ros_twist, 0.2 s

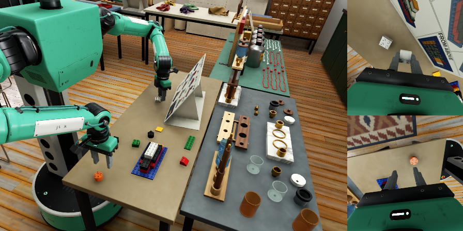R 417 -249 834, 0 0 -100, -100 -7 0, 45. L 387 324 793, 0 -1 -100, 80 -59 0, 30. Base. Camera 824 -685 1475, -27 76 -59, 92 38 8

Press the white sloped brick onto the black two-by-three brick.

right_twist: {linear: {x: 0.000, y: 0.000, z: 0.000}, angular: {x: 0.00, y: 0.00, z: 0.00}}
right_gripper: {position: 0.045}
left_twist: {linear: {x: 0.041, y: -0.138, z: 0.014}, angular: {x: 0.03, y: -0.04, z: -0.68}}
left_gripper: {position: 0.000}
cmd_vel: {linear: {x: 0.000, y: 0.000}, angular: {z: 0.00}}
